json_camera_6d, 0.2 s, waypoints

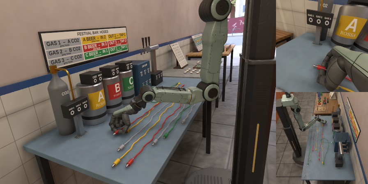R -106 217 999, -17 98 -5, -82 -12 56, 1, tips 23 41 127, 24 69 130, 8 54 76, -13 52 68. Base. Camera 1309, -9 -95 -31
{"arm": {"position": [-0.106, 0.217, 0.999], "rotation": [-0.541, -0.139, -0.830, -0.823, -0.116, 0.556], "gripper": 0.001, "thumb": [0.023, 0.041, 0.127], "index": [0.024, 0.069, 0.130], "middle": [0.008, 0.054, 0.076], "ring": [-0.013, 0.052, 0.068]}, "base": [0.000, 0.000, 0.000]}

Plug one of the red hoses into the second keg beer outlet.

{"arm": {"position": [-0.108, 0.194, 0.993], "rotation": [-0.539, -0.141, -0.830, -0.823, -0.119, 0.555], "gripper": 0.000, "thumb": [0.024, 0.054, 0.121], "index": [0.027, 0.057, 0.123], "middle": [0.008, 0.055, 0.074], "ring": [-0.014, 0.053, 0.066]}, "base": [0.000, 0.000, 0.000]}
